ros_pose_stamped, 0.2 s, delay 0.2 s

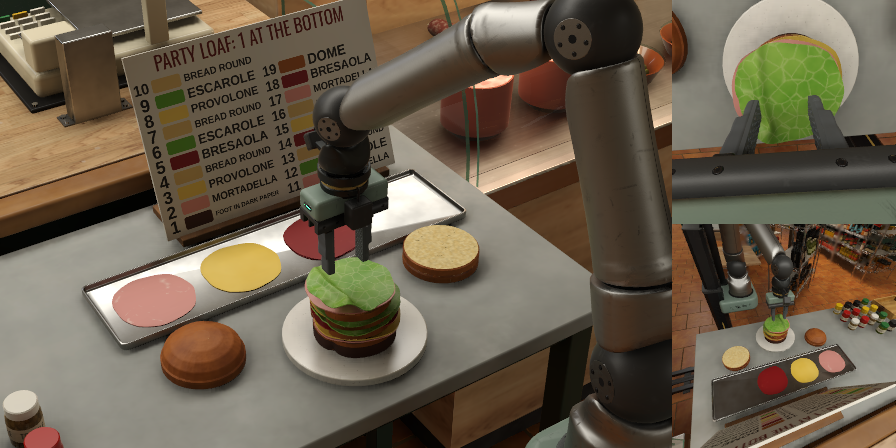R 158 -432 145, -1 0 -100, -100 1 1, 44. Camera 820 605 1070, -43 -69 -58, -84 53 -1
pose: {position: {x: 0.1584, y: -0.4317, z: 0.1447}, orientation: {x: 0.704, y: -0.710, z: -0.003, w: 0.004}}
gripper: {position: 0.0439}

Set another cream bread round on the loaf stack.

pose: {position: {x: 0.0759, y: -0.4670, z: 0.1446}, orientation: {x: 0.704, y: -0.709, z: -0.029, w: 0.028}}
